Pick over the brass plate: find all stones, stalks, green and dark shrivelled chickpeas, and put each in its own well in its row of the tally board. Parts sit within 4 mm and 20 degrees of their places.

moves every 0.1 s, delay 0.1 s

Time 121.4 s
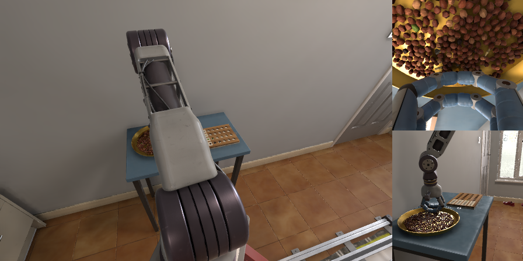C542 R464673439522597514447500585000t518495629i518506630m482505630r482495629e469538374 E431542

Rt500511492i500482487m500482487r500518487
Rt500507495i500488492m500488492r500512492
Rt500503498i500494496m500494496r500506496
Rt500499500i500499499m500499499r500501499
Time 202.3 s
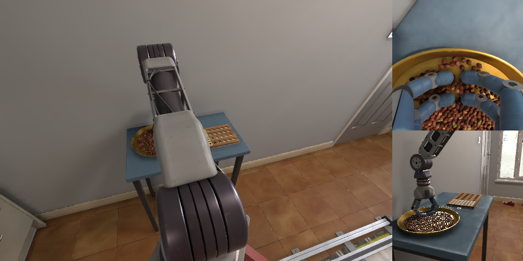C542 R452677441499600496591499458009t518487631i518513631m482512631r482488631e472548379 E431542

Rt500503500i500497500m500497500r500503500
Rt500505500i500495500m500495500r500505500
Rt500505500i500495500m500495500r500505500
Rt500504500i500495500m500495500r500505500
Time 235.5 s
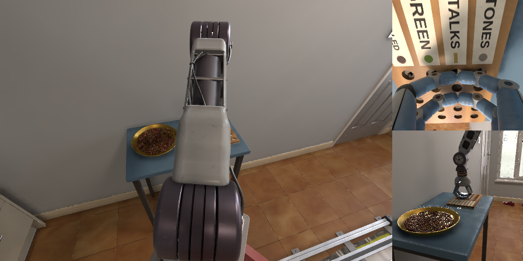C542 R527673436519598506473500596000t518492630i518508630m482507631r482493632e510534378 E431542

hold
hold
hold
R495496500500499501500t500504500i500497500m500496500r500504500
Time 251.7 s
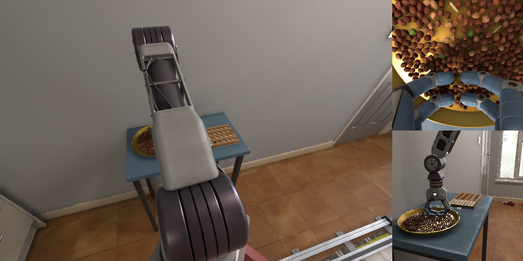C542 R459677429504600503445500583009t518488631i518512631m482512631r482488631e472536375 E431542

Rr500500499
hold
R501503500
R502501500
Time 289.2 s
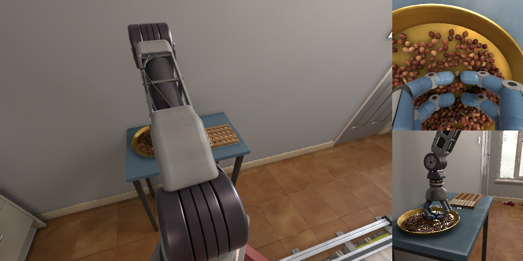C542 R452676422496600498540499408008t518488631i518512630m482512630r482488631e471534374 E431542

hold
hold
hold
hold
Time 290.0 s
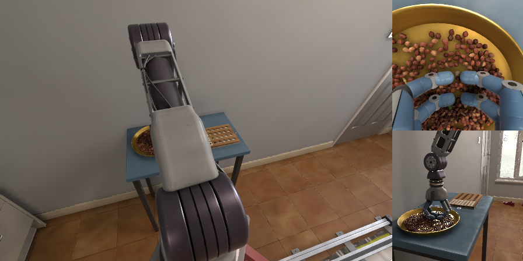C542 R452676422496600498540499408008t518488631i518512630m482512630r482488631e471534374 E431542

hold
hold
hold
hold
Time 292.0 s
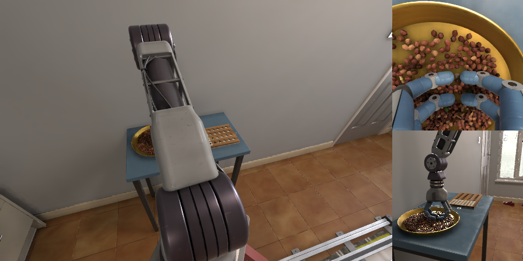C542 R453677422496600497548499412008t518488630i518512630m482512630r482488631e471535374 E431542

hold
R500503500i500501501
Rt500504500i500498501m500497500r500503500
Rt500505500i500496501m500495500r500505500
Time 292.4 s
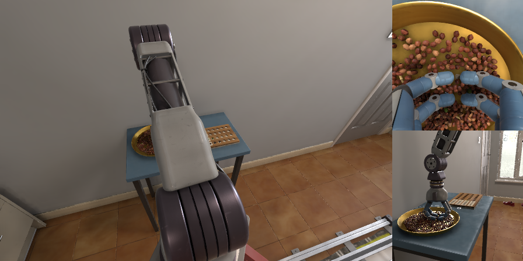C542 R453677422497600497549499413008t518488630i518511630m482512630r482488631e471535374 E431542

Rr500505500
Rt500503500i500496500m500495500r500505500
Rt500498500i500501500m500496500r500505500
Rm500495500r500505500
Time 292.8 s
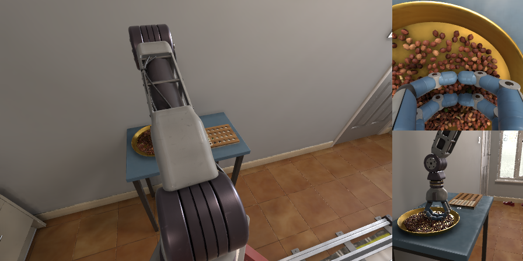C542 R453677422497600497549499413000t518492630i518508630m482507631r482493631e471535374 E431542

Rm500495500r500506500
Rt500499501m500494499r500506499
Rt500501501i500500501m500497498r500503498
Rt500502500i500498500m500495496r500505496
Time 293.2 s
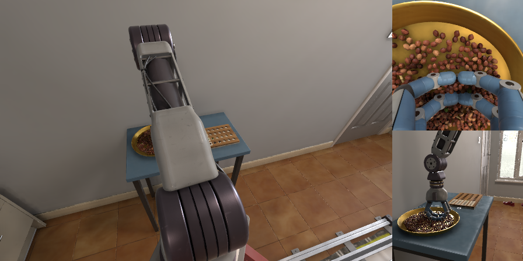C542 R453677422496600497549499413002t518491630i518508629m482506632r482494633e471535374 E431542

hold
Ri500498500
hold
hold
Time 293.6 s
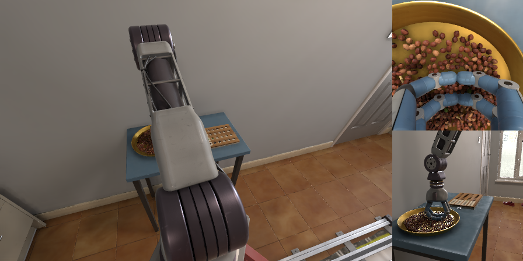C542 R453677422496600497549499413000t518492630i518506629m482506631r482494631e471535374 E431542

hold
R500501500
Rt500499500i500502501m500499499r500501498
Rt500497500i500505501m500504499r500496499
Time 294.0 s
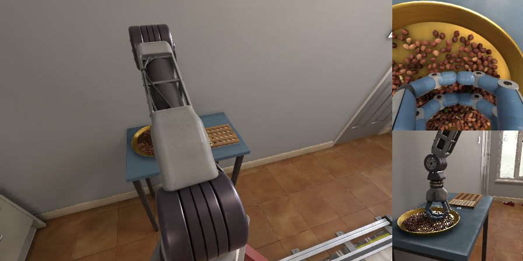C542 R453677422496600497549499413000t518492630i518506629m482506631r482494631e471535374 E431542

Rt500496501i500506502m500506500r500494500
Rt500496501i500506502m500506500r500494500
Rt500497501r500496500
Ri500504501m500502500
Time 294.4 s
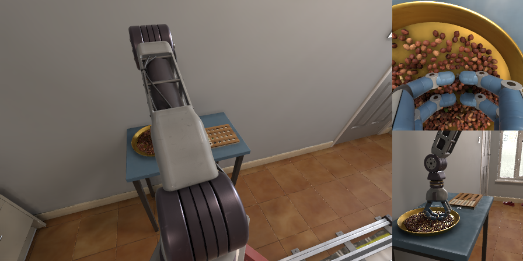C542 R453677422496600497549499413007t518488630i518511630m482511631r482489631e471535374 E431542

Rt500498501i500503501
hold
hold
hold
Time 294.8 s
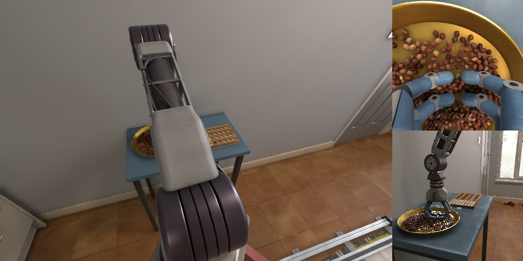C542 R453677422496600497549499413011t518487631i518513631m482513631r482488631e471535374 E431542

hold
Rt500500501i500500501
hold
hold
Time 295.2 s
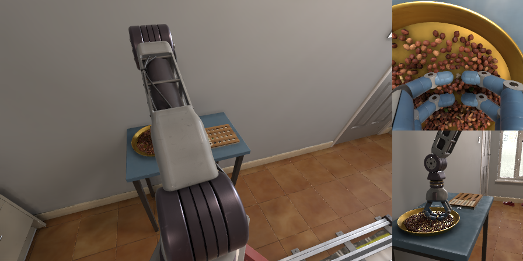C542 R453677422496600497549499413011t518487631i518513631m482513631r482488631e471535374 E431542

hold
hold
Ri500499500
hold
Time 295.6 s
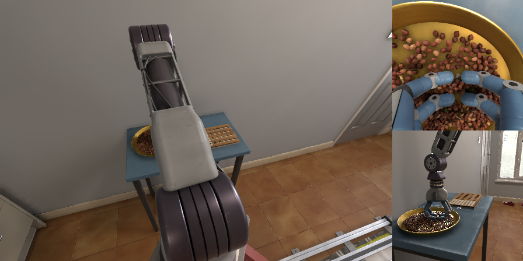C542 R453677422496600497549499413010t518487631i518513631m482513631r482488631e471535374 E431542

hold
Rt500501500
hold
hold
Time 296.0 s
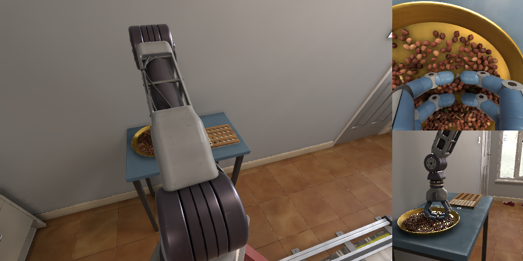C542 R453677422496600497549499413008t518488631i518512631m482513631r482488631e471535374 E431542

Rt500499500
hold
hold
hold
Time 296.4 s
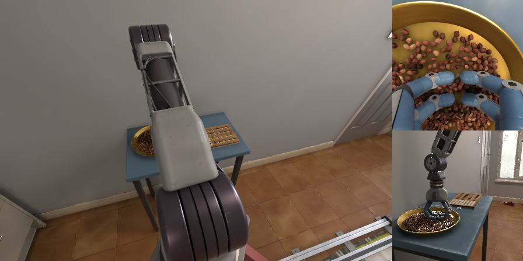C542 R453677422496600497549499413008t518488630i518512631m482513631r482488631e471535374 E431542

hold
hold
hold
hold
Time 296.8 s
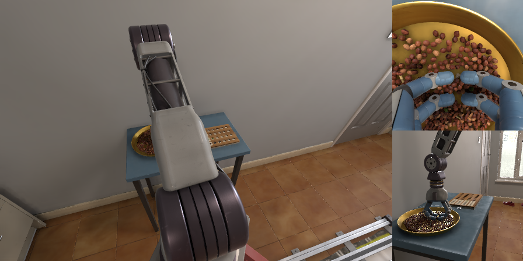C542 R453677422496600497549499413008t518488630i518512631m482513631r482488631e471535374 E431542

hold
hold
Ri500501501
Rt500499501
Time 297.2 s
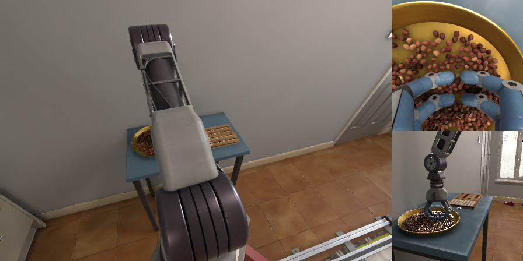C542 R453677422496600497549499413008t518488630i518512631m482513631r482488631e471535374 E431542

hold
Ri500501500
hold
R500501500500504501500
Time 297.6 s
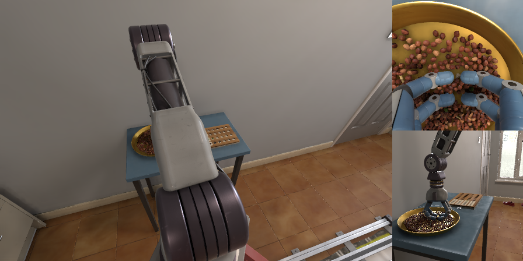C542 R453677422496600497549499413009t518488631i518512631m482513631r482488631e471535374 E431542

R501501500500509501500
R501501500500509500500
R500502500
hold
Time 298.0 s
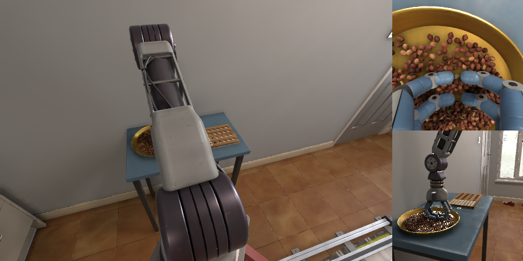C542 R453677422496600498541499409009t518487631i518512630m482513631r482488631e471535374 E431542

R500502500
hold
Rt500504500i500497500m500496500r500504500
Rt500505500i500495500m500495500r500505500
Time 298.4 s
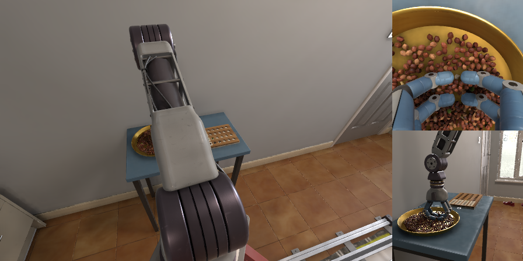C542 R453677423496600498540499408009t518488631i518512630m482512631r482488630e471535374 E431542

Rm500495500
Rt500504500i500496500m500495500r500505500
Rt500504500i500501501m500495500r500505500
Rt500499500m500495500r500505500
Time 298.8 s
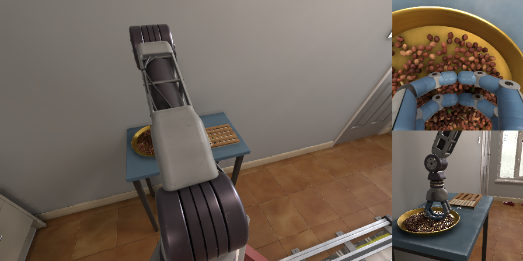C542 R453677423496600498540499408000t518493631i518508630m482507631r482493631e471535374 E431542

Rm500494500r500506500
Rt500500499m500496499r500504499
Rt500502499i500498499m500496497r500504497
hold
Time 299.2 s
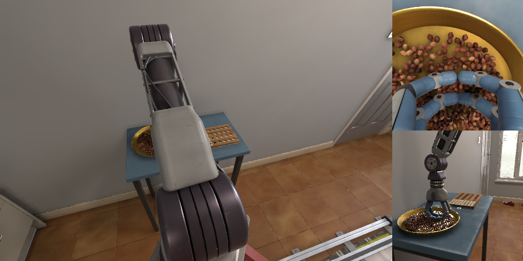C542 R453677423496600498540499408001t518492630i518509630m482506633r482494632e471535374 E431542

hold
hold
hold
hold
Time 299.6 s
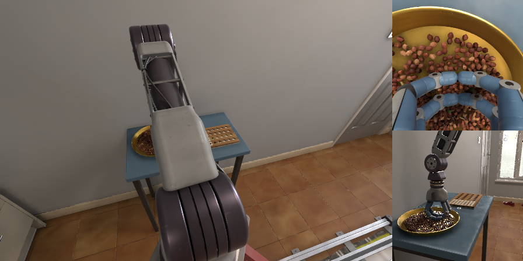C542 R453677423496600498540499408000t518493630i518508629m482506632r482494631e471535374 E431542

R499500500
R499498500
R500497500
R500496500
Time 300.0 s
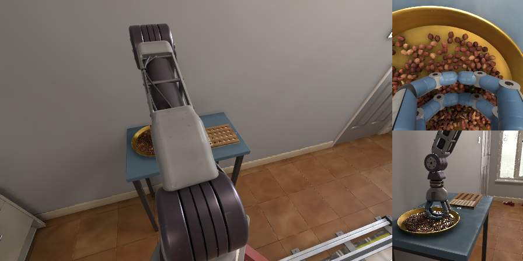C542 R453676422496600498540499408000t518493630i518508630m482506632r482494631e471535374 E431542

hold
hold
hold
hold
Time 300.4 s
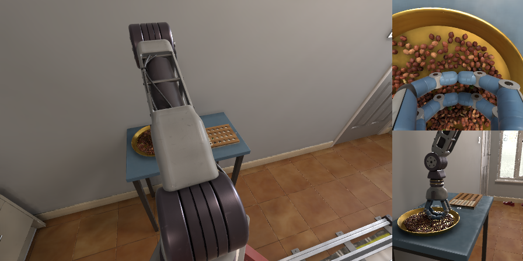C542 R453675423496600498540499408000t518493630i518508630m482506632r482494631e471534374 E431542

hold
hold
hold
hold
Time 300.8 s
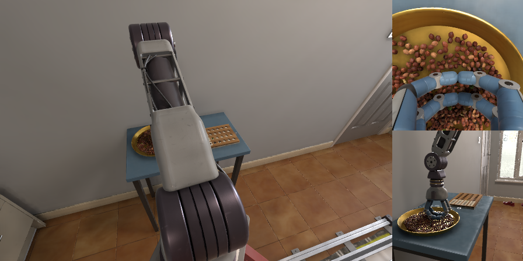C542 R453676423496600498540499408000t518493630i518508630m482506632r482494631e471534374 E431542

hold
hold
hold
hold
